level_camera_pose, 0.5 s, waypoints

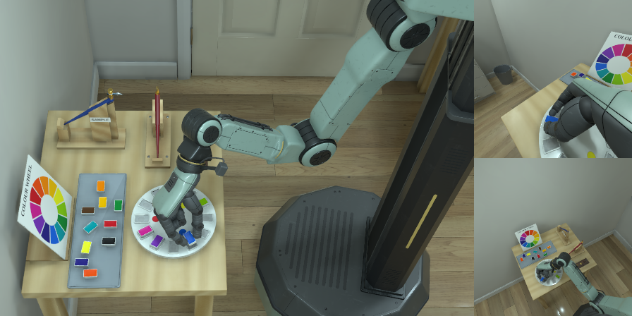R -29 1412 782, 34 88 -34, -87 15 -48, 5, tips 20 39 149, 21 73 151, 8 53 82, -13 49 73. Camera 1460, 5 81 58, 100 -6 0
R493853445534588466413515452005t500500500i500500500m500500500r500500500

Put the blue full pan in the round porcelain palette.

R493855446534588467414515451000t501505499i501496499m500500501
